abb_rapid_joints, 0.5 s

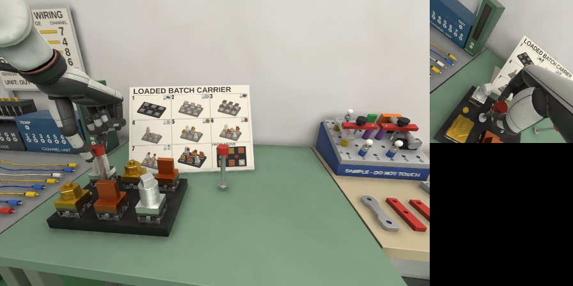R joints 17 -14 118 5 47 -42, 545 -77 984, 2 -1 -100, 100 5 2, 13, tips 21 44 177, 22 94 178, 9 63 99, -14 58 88, -31 58 79. Torso joints 361. Base. Camera 160 -420 1180, 91 13 -40, 14 -99 -1
MoveAbsJ [16.6,-13.8,117.9,5.5,47.0,-41.6], vmax, fine, tool0;
g_MoveTo 13.2;
Set_thumb [20.9,43.8,176.6];
Set_index [22.1,93.8,177.6];
Set_middle [9.4,63.0,99.3];
Set_ring [-13.7,58.5,88.0];
Set_little [-30.6,58.2,79.3];
Set_torso [361.5];
Set_base [0.0,0.0,0.0];

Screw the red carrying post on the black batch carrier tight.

MoveAbsJ [16.5,-13.8,117.9,5.4,47.0,-41.4], vmax, fine, tool0;
g_MoveTo 4.2;
Set_thumb [0.2,51.1,176.2];
Set_index [42.0,86.9,177.2];
Set_middle [9.4,62.9,98.9];
Set_ring [-13.8,58.4,87.7];
Set_little [-30.1,58.2,78.8];
